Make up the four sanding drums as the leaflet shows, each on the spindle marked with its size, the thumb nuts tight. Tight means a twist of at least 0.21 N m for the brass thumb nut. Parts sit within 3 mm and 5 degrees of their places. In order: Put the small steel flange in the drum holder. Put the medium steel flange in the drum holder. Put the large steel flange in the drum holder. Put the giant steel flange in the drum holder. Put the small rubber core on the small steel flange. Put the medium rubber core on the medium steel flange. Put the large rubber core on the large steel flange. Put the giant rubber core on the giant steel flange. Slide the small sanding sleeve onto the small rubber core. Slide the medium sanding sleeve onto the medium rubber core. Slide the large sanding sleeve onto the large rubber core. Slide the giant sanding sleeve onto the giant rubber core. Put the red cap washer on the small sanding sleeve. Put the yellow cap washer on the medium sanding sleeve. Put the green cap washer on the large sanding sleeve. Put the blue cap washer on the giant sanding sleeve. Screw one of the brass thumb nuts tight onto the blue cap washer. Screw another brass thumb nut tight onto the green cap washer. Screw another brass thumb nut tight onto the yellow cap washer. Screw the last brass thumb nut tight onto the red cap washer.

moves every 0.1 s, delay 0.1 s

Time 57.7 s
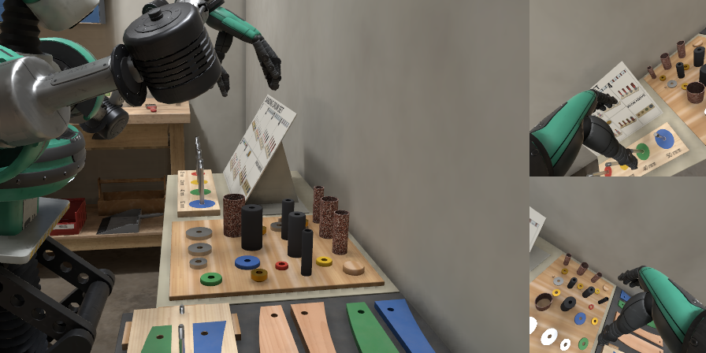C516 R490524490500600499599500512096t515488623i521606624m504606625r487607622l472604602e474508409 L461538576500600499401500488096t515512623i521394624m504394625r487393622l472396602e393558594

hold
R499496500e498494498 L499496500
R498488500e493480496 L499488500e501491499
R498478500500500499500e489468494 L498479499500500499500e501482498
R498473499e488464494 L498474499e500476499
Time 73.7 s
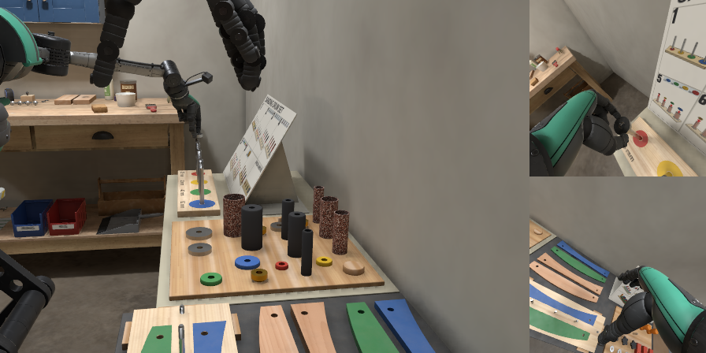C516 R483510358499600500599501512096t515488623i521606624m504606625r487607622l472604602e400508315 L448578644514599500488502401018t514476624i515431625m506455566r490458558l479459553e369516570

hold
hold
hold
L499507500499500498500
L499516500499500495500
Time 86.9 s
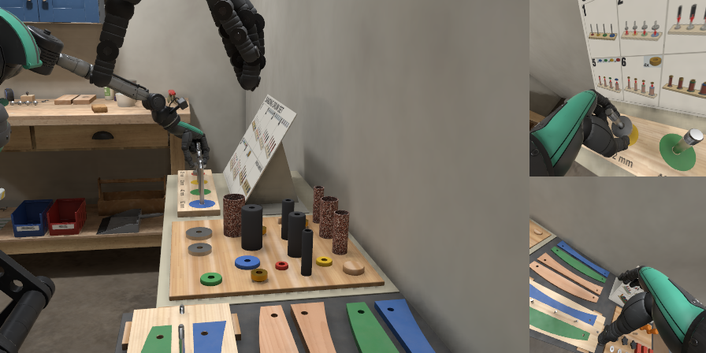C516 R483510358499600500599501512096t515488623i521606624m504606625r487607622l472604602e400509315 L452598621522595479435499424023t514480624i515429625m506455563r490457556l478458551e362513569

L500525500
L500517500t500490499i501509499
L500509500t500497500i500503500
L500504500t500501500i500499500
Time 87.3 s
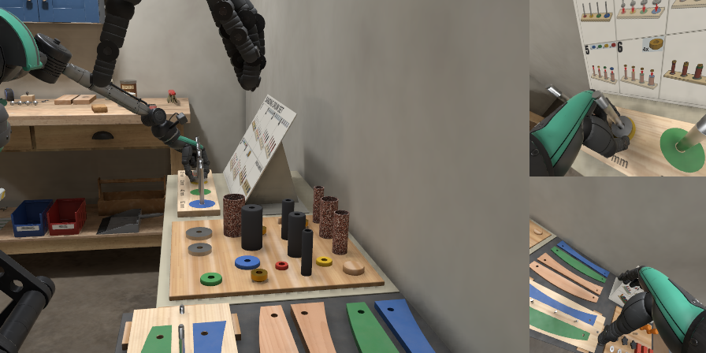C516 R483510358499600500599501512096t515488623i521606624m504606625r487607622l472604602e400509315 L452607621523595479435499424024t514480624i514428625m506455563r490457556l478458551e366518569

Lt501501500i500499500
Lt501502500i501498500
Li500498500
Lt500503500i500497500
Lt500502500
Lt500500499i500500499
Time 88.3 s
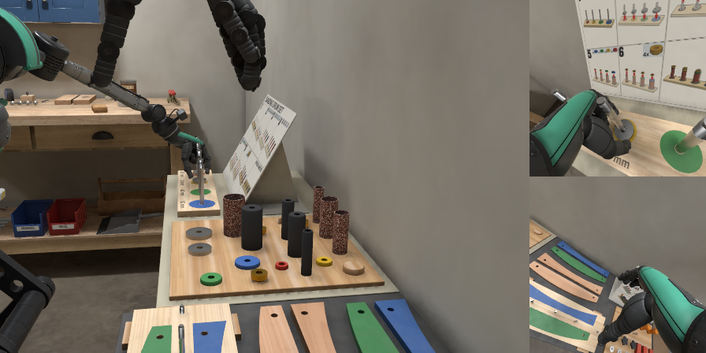C516 R483510358499600500599501512096t515488623i521606624m504606625r487607622l472604602e400509315 L452602621523595479435499424034t514487624i514420625m506456568r490459559l478459553e365517569

L500443494501500501500l501502505
L501443489m500500503r500500504l501501504
L502447479501499501500l501501503
L504452470501499502500r500500502l500500502e479481493
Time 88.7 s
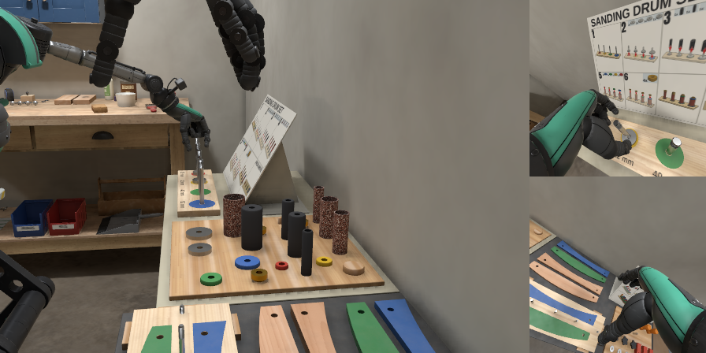C516 R483510358499600500599501512096t515488623i521606624m504606625r487607622l472604602e400509315 L452579618522596481435500424034t515487624i515419625m506457573r490460564l479461558e357507568

L505463458
L507476449501500501500
L508492443501500502500
L508503442
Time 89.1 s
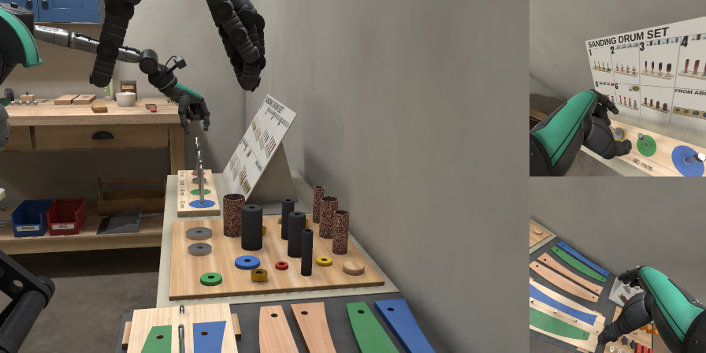C516 R483510358499600500599501512096t515488623i521606624m504606625r487607622l472604602e400509315 L454566600521596483436500423034t515487624i515419625m506457574r490460566l478461560e350499565

L508510442500500502500
L508511442501500501500
L509512442501500501500
L508512442501500502500
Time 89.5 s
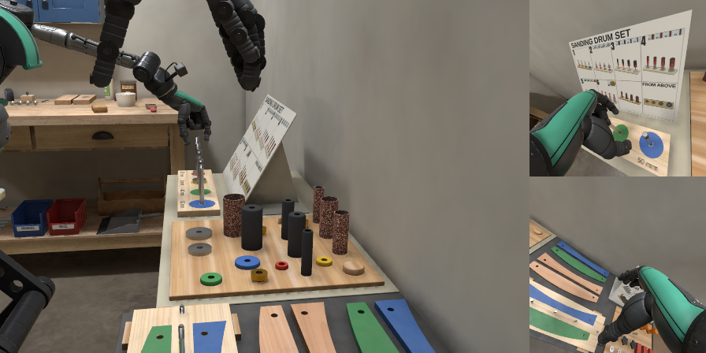C516 R483510358499600500599501512096t515488623i521606624m504606625r487607622l472604602e400509315 L458570576518597485436500423034t515487624i515419625m506457574r490460566l478461560e350498565

L508512442501499502500
L509511442501499502500
L509512442501500502500
L508512442502500502500
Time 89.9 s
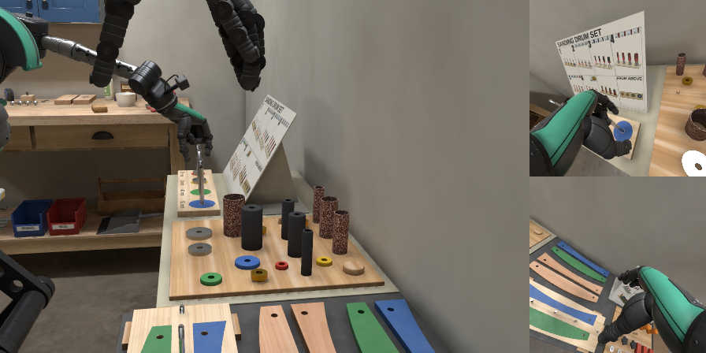C516 R483510358499600500599501512096t515488623i521606624m504606625r487607622l472604602e400509315 L461574553516598487437500422034t515487624i515419625m506457574r490460566l478461560e357505568

L508512442
L508511442501500501500
L508513442501500501500e546543493
L508515443502500502500
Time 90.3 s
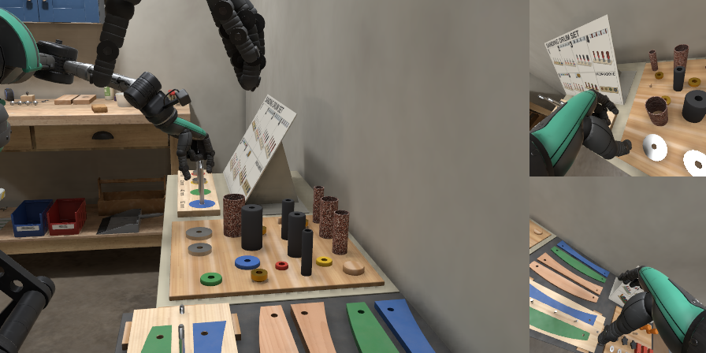C516 R483510358499600500599501512096t515488623i521606624m504606625r487607622l472604602e400509315 L464580529514598488437500422034t515487624i515419625m506457574r490460566l478461560e372520569

L508518445
L507524447501500501500
L506532454501500501500
L505539462501500501500
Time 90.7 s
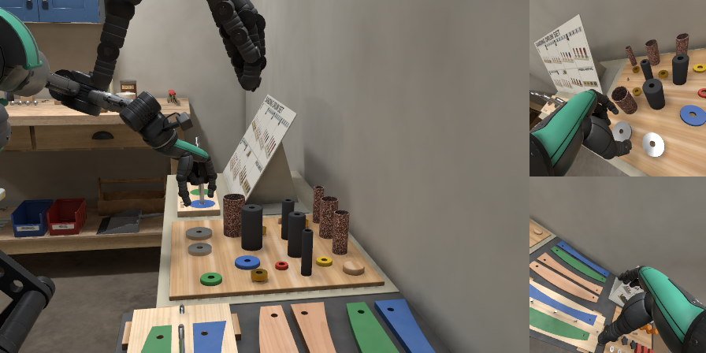C516 R483510358499600499599501512096t515488623i521606624m504606625r487607622l472604602e400509315 L467588507512599490437500422034t515487624i515419625m506457574r490460566l478461560e391538562

L503540477
L502535490e505513490
L500523498500500500500
L500510500
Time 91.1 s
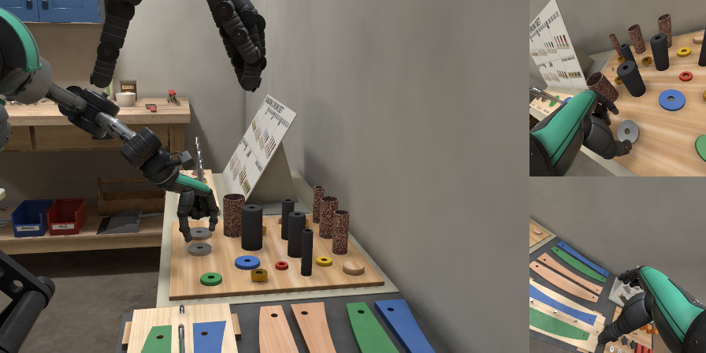C516 R483510357499600500599501512096t515488623i521606624m504606625r487607622l472604602e400509315 L468604498511599491438500422034t515487624i515419625m506457574r490460566l478461560e399549554

hold
hold
L499506500
L498512499
L498514499
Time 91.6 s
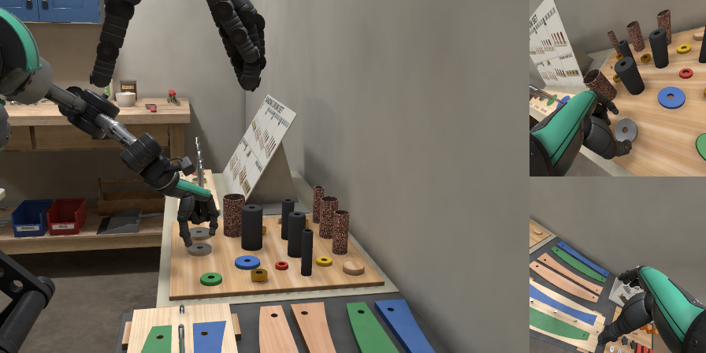C516 R483510357499600500599501512096t515488623i521606624m504606625r487607622l472604602e400509315 L468606498511599491438500422034t515487624i515419625m506457574r490460566l478461560e399550553

L499511500t500497500i501503500
L500507500t500495500i501505500
L500504500i500505500
L500503500t500496500i500504500
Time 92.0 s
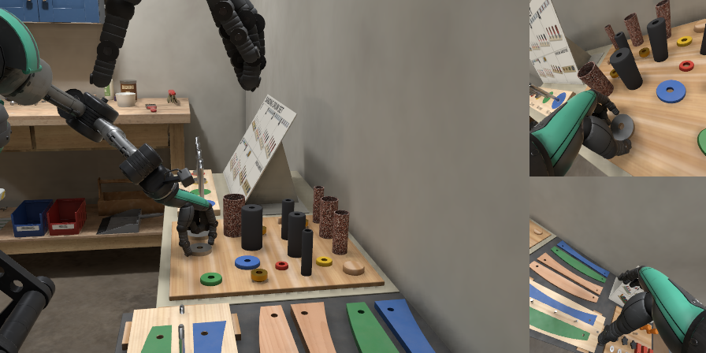C516 R483510358499600500599501512096t515488623i521606624m504606625r487607622l472604602e400509315 L467610498511599491438500422031t515486624i515421625m506457574r490460566l478461560e398551552

Lt501496500i500499500
hold
Lt501499500i500501500
L500503501t501494500i501507500m500500499r500500499l500500499
Lt501489499i501512499m500500497r500500497l501500497
Lt501487498i501512498
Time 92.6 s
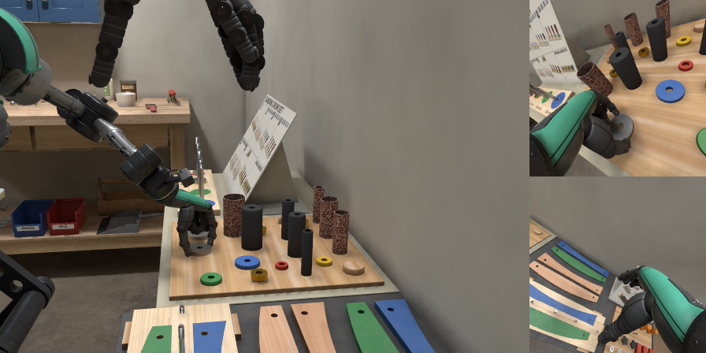C516 R482510357499600500599501512096t515488623i521606624m504606625r487607622l472604602e400509315 L467610498511599491438499422030t514485624i515423625m506457573r490460566l478461560e398551552

L500502501t501486498m500500497r500500497l501499497
L500501501i501511498m500500497r500500497l501499497
L500499501m500500497
L500495501t501486498m500500497r500500497l500500498
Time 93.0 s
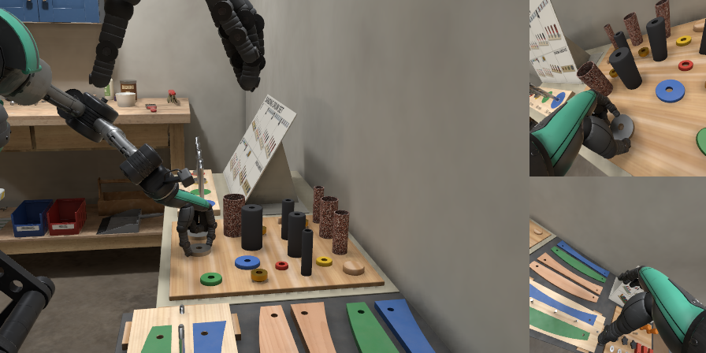C516 R483510357499600500599501512096t515488623i521606624m504606625r487607622l472604602e400509315 L467610498510599491438499422028t515485624i515426625m506457569r490460561l479460555e398551552

L500489501
L500481501m500500497r500499497l500500498
L500471503
L500462508e500483510
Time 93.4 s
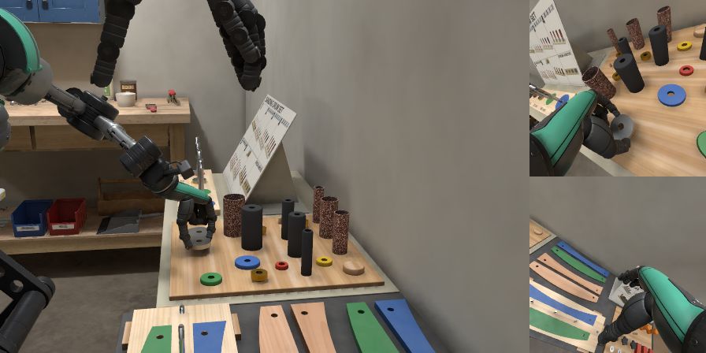C516 R483510358499600500599501512096t515488623i521606624m504606625r487607622l472604602e400509315 L467605498511599491438500422028t515484624i515426625m506457566r490459558l479460553e398550553

L501458520m500499498r500499498l500499499e494475516
L503460532
L503467542
L504474548500501501500m500499499r499499499l500499499
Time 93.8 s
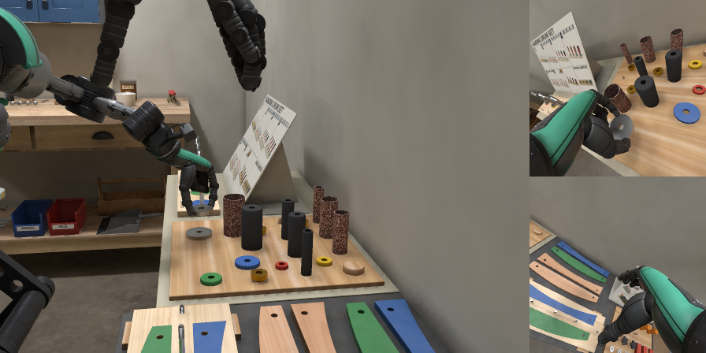C516 R483510357499600500599501512096t515488623i521606624m504606625r487607622l472604602e400508315 L468589508511599491438500422028t515484624i515426625m506456563r490458557l478459552e395542559

L504481552
L504485553
L502487553
L500487554
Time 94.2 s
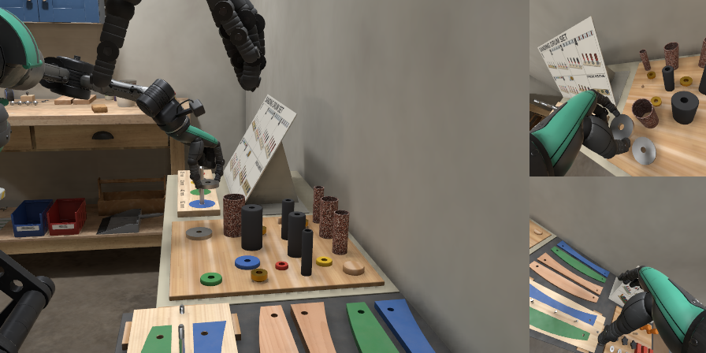C516 R483510358499600500599501512096t515488623i521606624m504606625r487607622l472604602e400509315 L470583526510599491437500423028t515484624i515426625m506455563r490458556l478458551e383529567

L497488554500501500500
L495488554
L493487553
L490488553
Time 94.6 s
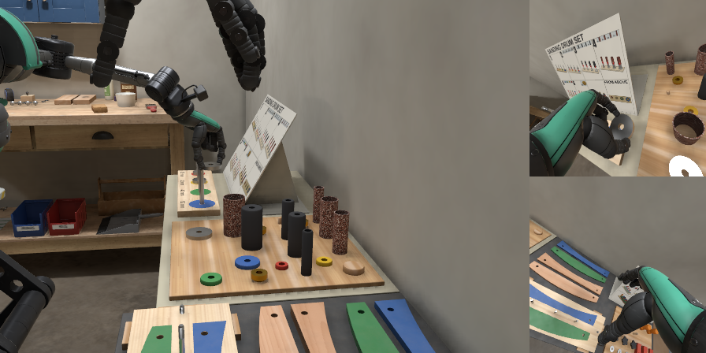C516 R483510358499600500599501512096t515488623i521606624m504606625r487607622l472604602e400509315 L469577551510599491436500423028t515484624i515426625m506455563r490458556l478458551e370518569

L487488552
L486488552500501500500
L484489552e478481495
L483490551e480486495
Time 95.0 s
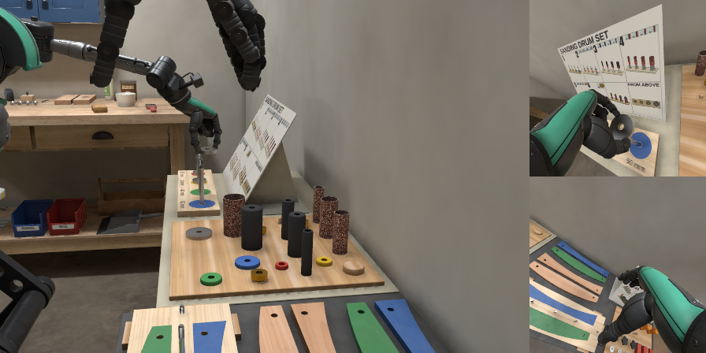C516 R483510358499600500599501512096t515488623i521606624m504606625r487607622l472604602e400509315 L464572573510599491435500424028t515484624i515426625m506455563r490458556l478458551e360507569

L483494550
L485498547500500500500
L488508534
L493513520
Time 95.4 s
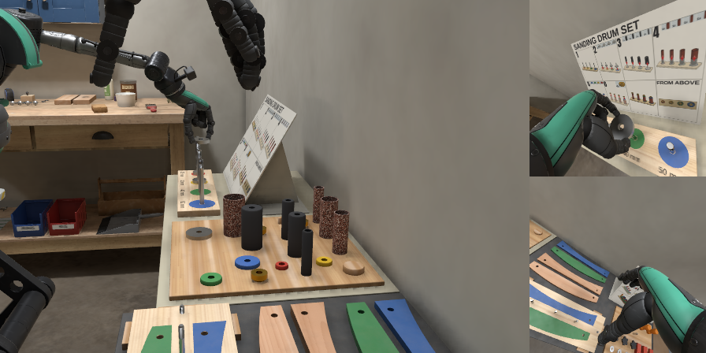C516 R483510358499600500599501512096t515488623i521606624m504606625r487607622l472604602e400509315 L457571593510599491435500424028t515484624i515426625m506455563r490458556l478458551e354502567

L497511508
hold
L500500500
hold
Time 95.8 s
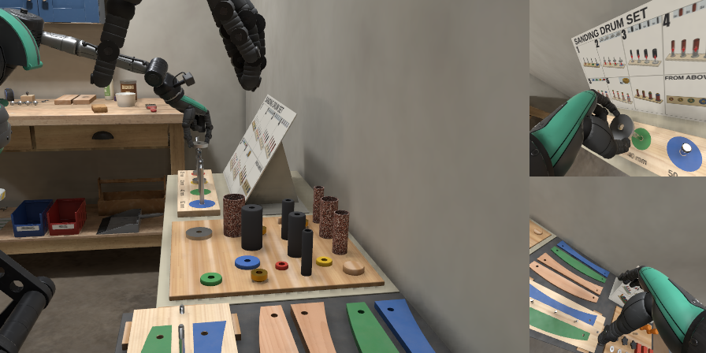C516 R483510358499600500599501512096t515488623i521606624m504606625r487607622l472604602e400509315 L456574596510599491435500424028t514484624i515426625m506455563r490458556l478458551e354502567

hold
L501501499
L501504499501500499500
L501505499
L500505500
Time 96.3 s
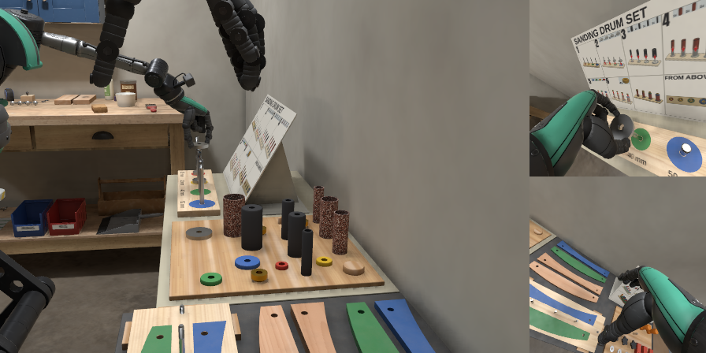C516 R483510358499600500599501512096t515488623i521606624m504606625r487607622l472604602e400509315 L457575596510599491435500424028t514484624i515426625m506455563r490458556l478458551e354503567

L500504500
L500503500
L500503499
L500504499
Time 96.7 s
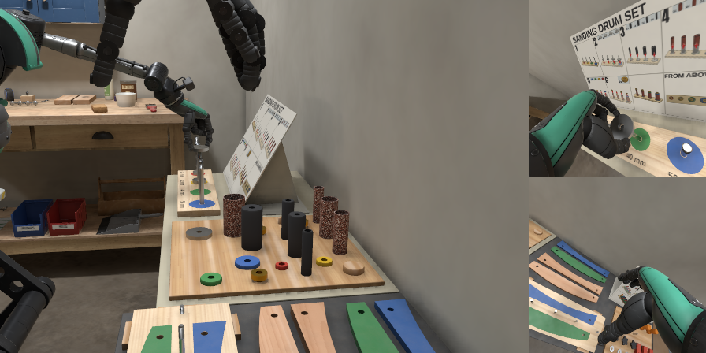C516 R483510358499600500599501512096t515488623i521606624m504606625r487607622l472604602e400509315 L457577596511599492435501424028t514484624i515426625m506455563r490458556l478458551e355503567

L500503500
hold
Lt503486498r500499500
hold
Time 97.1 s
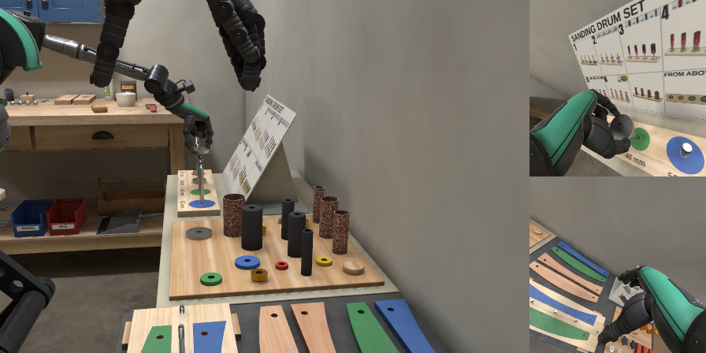C516 R483510358499600500599501512096t515488623i521606624m504606625r487607622l472604602e400509315 L457579596511599492435501424028t514484624i515426625m506455563r490458556l478458551e355504567

L500500500
L500506500499500498500
L499515500497500497500t501486498
L499525500495500495500
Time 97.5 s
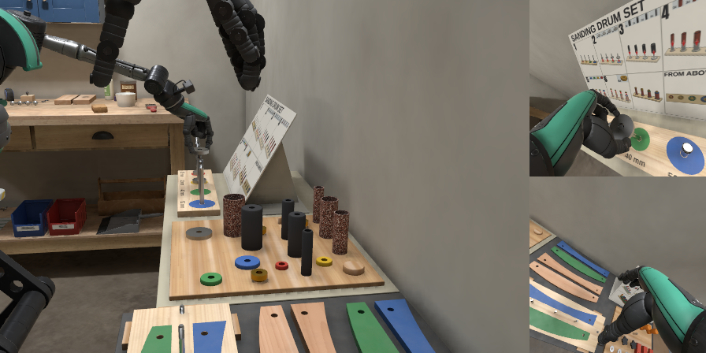C516 R483510358499600500599501512096t515488623i521606624m504606625r487607622l472604602e400509315 L457579596512599492435502424028t516484624i515426625m506455563r490457556l478458551e355504567

L499533501494500493500
L498537501494500492500
L499537501494500493500
L500535500496500495500
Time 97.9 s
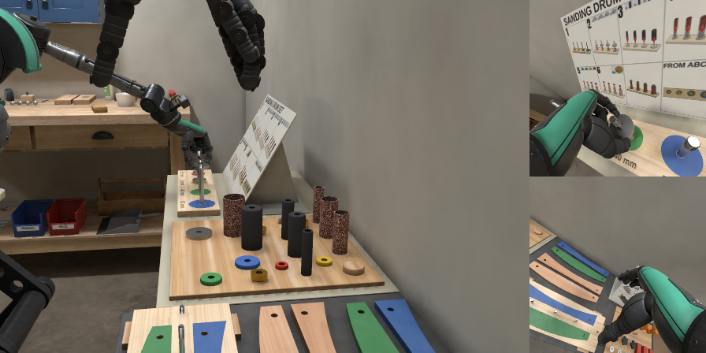C516 R483510358499600500599501512096t515488623i521606624m504606625r487607622l472604602e400509315 L456590596519597485435501424028t515484624i515425625m506455563r490457556l478458551e357506568

L500532500
L500525500
L500518500t501490499i501509499
L501509500t500497500i500503500
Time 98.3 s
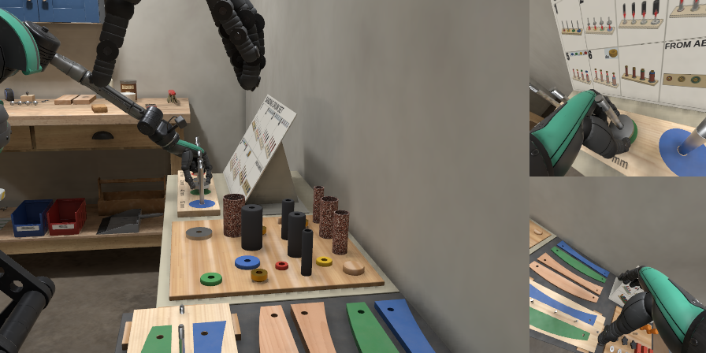C516 R483510358499600500599501512096t515488623i521606624m504606625r487607622l472604602e400509315 L456604596525595480435501424028t515484624i515425625m506455563r490457556l478458551e361512569

Lt500501500i500499500
Lt500501500i500499500
Lt500502500i500498500
L500500500i500498500
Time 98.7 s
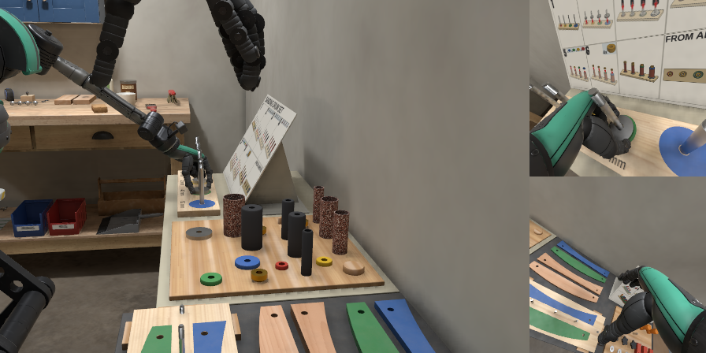C516 R483510358499600500599501512096t515488623i521606624m504606625r487607622l472604602e400509315 L456608596525595481435501424031t514486624i515424625m506455563r490457556l478458551e362513569

Lt501503500i500497500
hold
L500499500t501500500m500501505r500500503l500501501
L500489500t500504500i500493500m500502507r500502506l501502505
L499476500t500505500i500493500m500502508r500501504l500502504
L499461499500499501500i500494500m500500506r500502505l501502504
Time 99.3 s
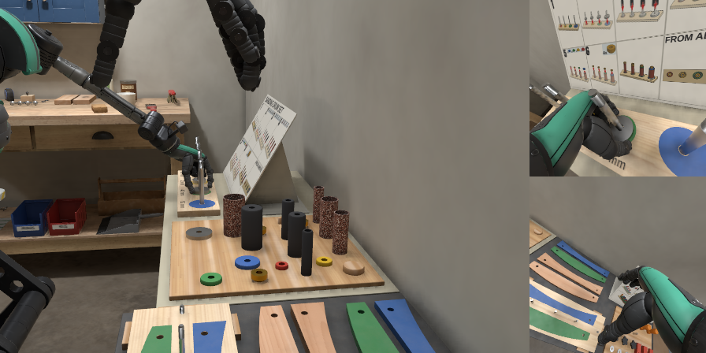C516 R483510358499600500599501512096t515488623i521606624m504606625r487607622l472604602e400509315 L457606596525595481435501424035t515488624i515420625m506456567r490457559l478459552e361512569

L500450497500499501500m500499504r500501504l501502503
L500444493501498502500m500499503r500502503l501501503
L500444488501497502500r500500502e482483494
L502449477501496502500r500500502
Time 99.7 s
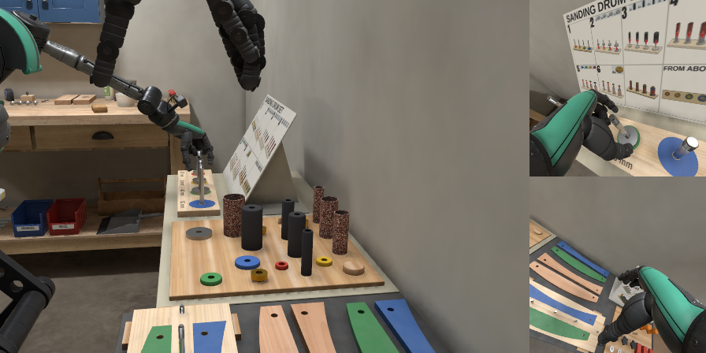C516 R483510358499600500599501512096t515488623i521606624m504606625r487607622l472604602e400509315 L457588595524596482437501423043t515493624i515414625m506456573r490460564l479462557e355504567

L504457466501496502500l500499501
L505475454501496503500
L507491447501496503500l500499501
L507507444501496503500
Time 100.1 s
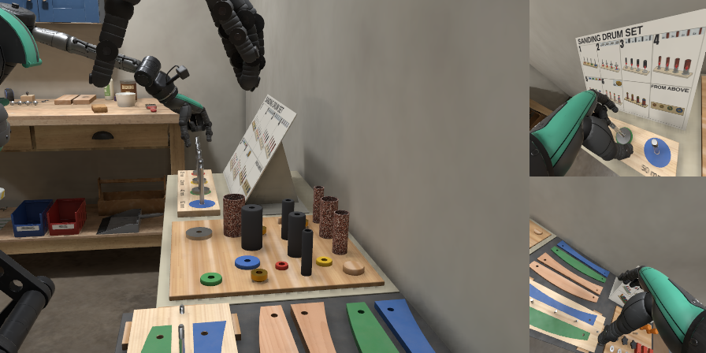C516 R483510357499600500599501512096t515488623i521606624m504606625r487607622l472604602e400508315 L458570582522597485441501419043t515493624i515414625m506456574r490460566l479461559e350500566

L507517444501495503500
L507522445502495503500
L507523445502496503500
L506523446501496503500
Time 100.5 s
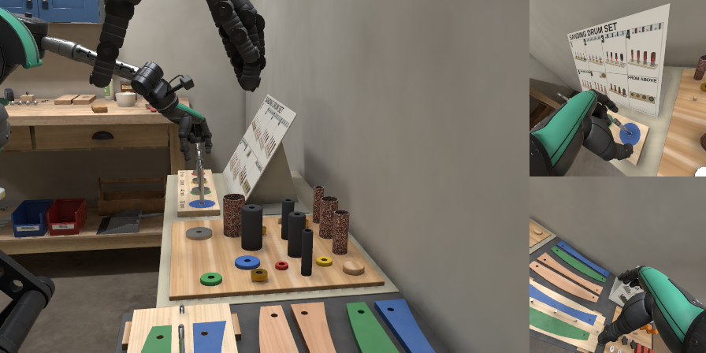C516 R483510358499600500599501512096t515488623i521606624m504606625r487607622l472604602e400509315 L460576560518598489447500415043t515493624i515414625m506456574r490460566l479461559e358506568

L506523446501496503500
L506525447502496502500
L506528449502496502500
L506532453501496502500
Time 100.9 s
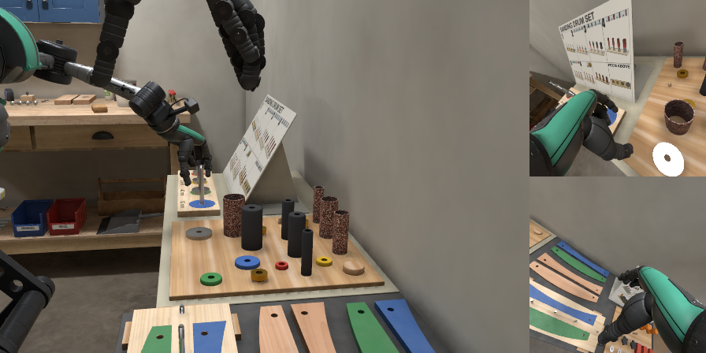C516 R483510358499600500599501512096t515488623i521606624m504606625r487607622l472604602e400508315 L462586538515598492452500412043t515493624i515414625m506456574r490460566l479461559e374523569

L505536459501497502500e536539483
L503536472
L502532486501499501500
L500521496
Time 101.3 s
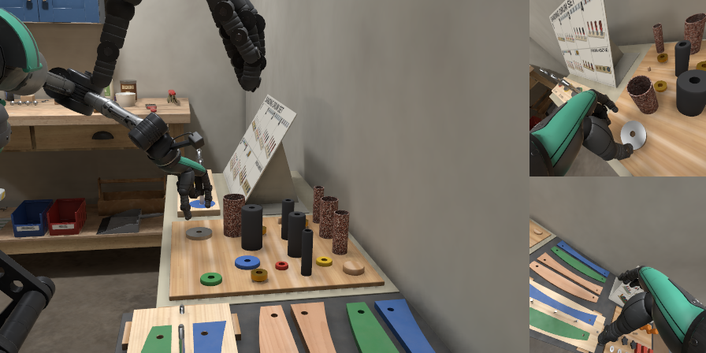C516 R483511357499600500599501512096t515488623i521606624m504606625r487607622l472604602e400509315 L464600521513599494456500410043t515493624i515414625m506456574r490460566l479461559e388539563

hold
hold
hold
L500506500
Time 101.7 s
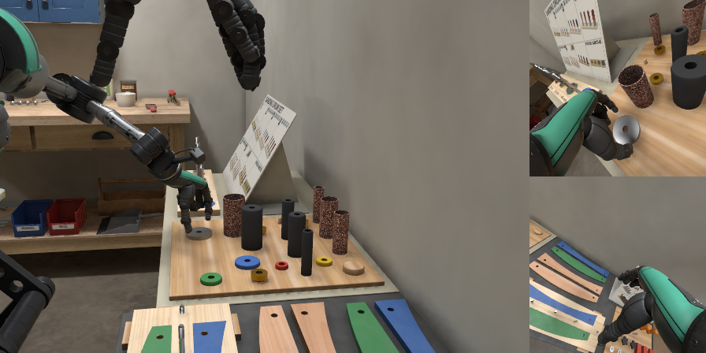C516 R483510358499600500599501512096t515488623i521606624m504606625r487607622l472604602e400509315 L464605520512599494457500410043t515493624i515414625m506456574r490460566l479461559e389542561

L500512500
L500514500
L500511500t500498500i500503500
L500506500t500495500i500505500
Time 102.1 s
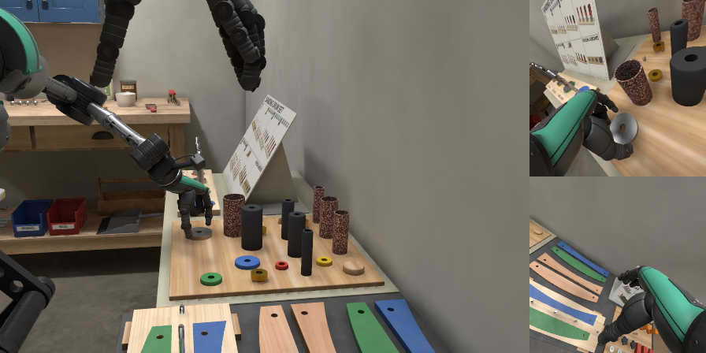C516 R483510358499600500599501512096t515488623i521606624m504606625r487607622l472604602e400509315 L464609520512599494456500410043t515493624i515414625m506456574r490460566l479461559e389543561

L500503500i500505500
Li500505500
L500503501t500495500i500501500
Li500499500
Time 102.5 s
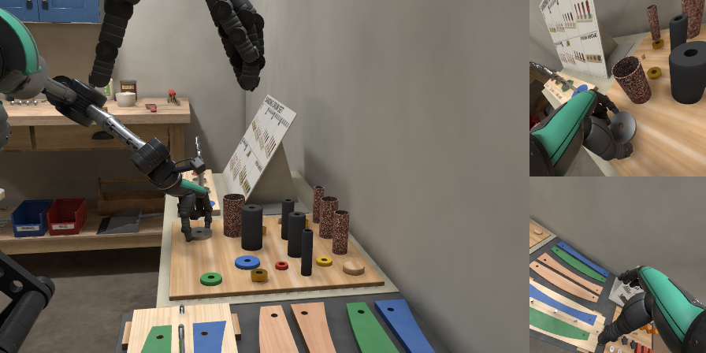C516 R482510357499600500599501512096t515488623i521606624m504606625r487607622l472604602e400509315 L464611520512599494456500410040t515492624i515418625m506456574r490460566l479461559e389544560

L500504501i500499500
Lt500495500
hold
Lt501494500
Lt501496500i501504500
Lt501491500i501508500m500500498r500500498l500500498
Lt501487500i501512499m500500497r500500497l501500497
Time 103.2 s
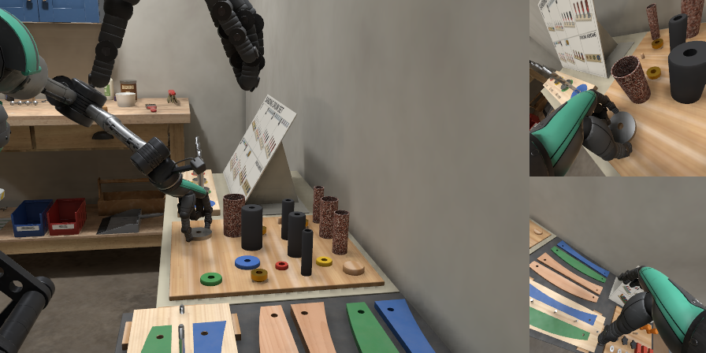C516 R482510357499600500599501512096t515488623i521606624m504606625r487607622l472604602e400509315 L464611520512599493456499410039t514491624i515419625m506456574r490460566l479461559e389544560

Lt501486500i500511499m500500497
Lt501484499i500511499m500500497r500500497l501499497
Lm500500497r500500497
Lm500500497l500500498
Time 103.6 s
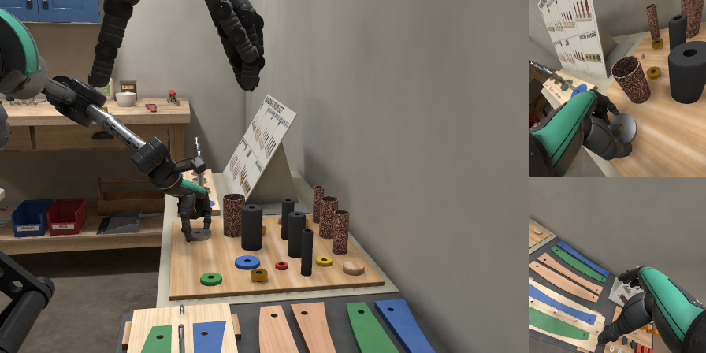C516 R482510357499600500599501512096t515488623i521606624m504606625r487607622l472604602e400509315 L464611519512599493456499410036t514491624i515422625m506456570r490460562l479460556e389544560

Lm500500497r500500497l500500498
Lm500500497l500500498
hold
L500503502t501484499m500500497r500499497l500499498
L500502502
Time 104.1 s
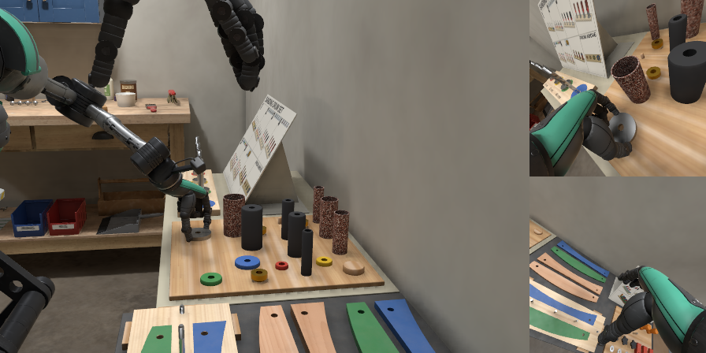C516 R482510357499600500599501512096t515488623i521606624m504606625r487607622l472604602e400509315 L464611519512599493456499410036t514491624i515422626m506456566r490460559l479460553e389544560

L500501502
L500499502m500499498r500499499l500499499
L500496502
L500490502i502512498r499499499
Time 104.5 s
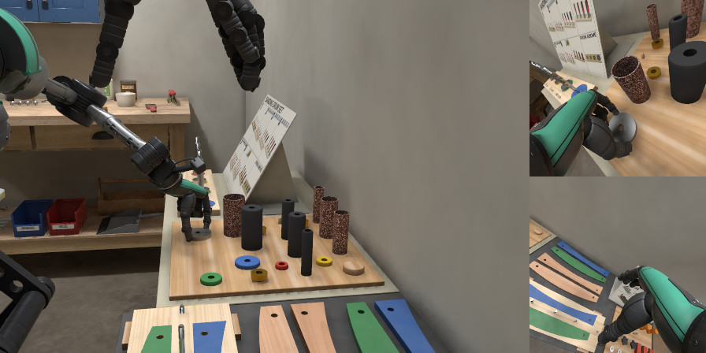C516 R483510357499600500599501512096t515488623i521606624m504606625r487607622l472604602e400509315 L464610520512599494456499410036t515490624i515422626m506456564r490459557l478459551e389544560

L500481503
L499472512500502500500
L498464523500503500500
L496461534500504500500
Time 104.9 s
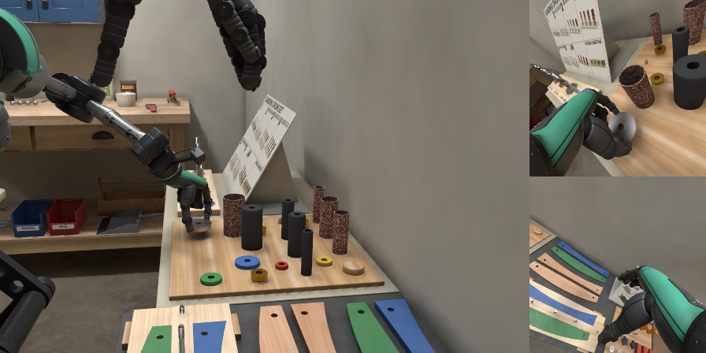C516 R483510358499600500599501512096t515488623i521606624m504606625r487607622l472604602e400509315 L464604522512599494456500410036t515489625i515421625m506455562r490458556l478458551e388540562

L496461540500505500500
L496463545500505500500
L496465547499505500500
L496466548499506500500
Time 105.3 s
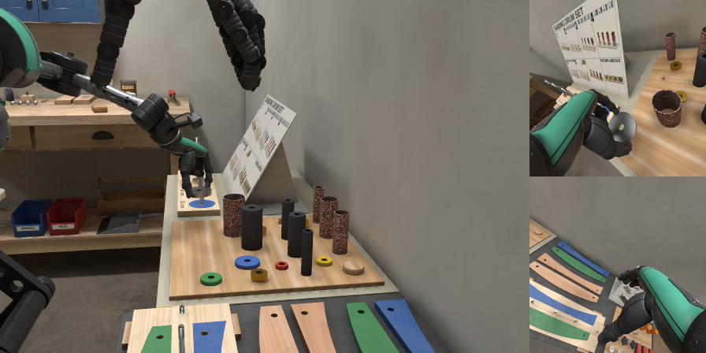C516 R483510358499600500599501512096t515488623i521606624m504606625r487607622l472604602e400509315 L463588538512599493450500413036t514489625i516421625m506455562r490458556l478458551e376525568

L496467549500506500500
L496471549500505500500
L496476548500504500500
L497488539500503500500
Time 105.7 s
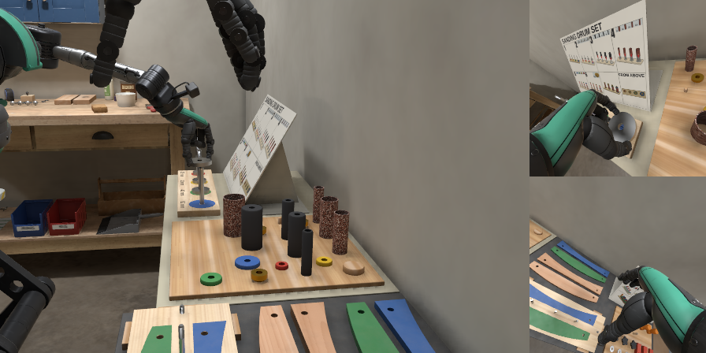C516 R483510358499600500599501512096t515488623i521606624m504606625r487607622l472604602e400509315 L461576557511599492443500418036t514489625i516421625m506455562r490458556l478458551e362510569

L498501526
L499507513500501500500
hold
hold
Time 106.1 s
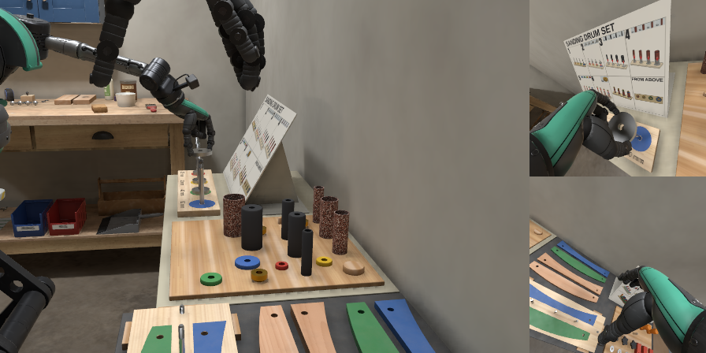C516 R483510358499600500599501512096t515488623i521606624m504606625r487607622l472604602e400509315 L461574569511599491440500420036t514489625i516421625m506455562r490458556l478458551e358505568

hold
hold
hold
L500501500
